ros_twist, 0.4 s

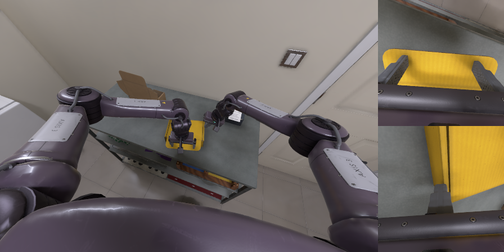R 614 -17 86, 15 36 -92, -5 93 36, 0. L 453 99 88, 8 0 -100, -6 100 0, 110. Base. Head 9 53. Camera 127 12 712, 60 10 -80, 16 -99 0

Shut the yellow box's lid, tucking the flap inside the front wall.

right_twist: {linear: {x: 0.000, y: 0.001, z: 0.000}, angular: {x: 0.00, y: 0.00, z: 0.00}}
right_gripper: {position: 0.000}
left_twist: {linear: {x: -0.047, y: -0.003, z: -0.079}, angular: {x: -0.01, y: 0.06, z: 0.00}}
left_gripper: {position: 0.110}
cmd_vel: {linear: {x: 0.000, y: 0.000}, angular: {z: 0.000}}
head: {pan: 0.00, tilt: 0.00}
